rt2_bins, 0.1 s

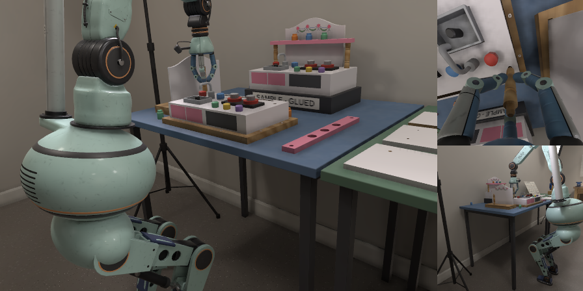R 373 75 893, 1 0 -100, 74 68 1, 11, tips 0 -14 146, 13 7 146, -11 6 146. Base. Camera -453 -860 1060, 65 69 -32, 71 -70 -7

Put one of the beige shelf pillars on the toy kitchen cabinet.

0 128 128 127 128 128 128 255 128 128 128 128 128 128 128 128 128 128 128 128
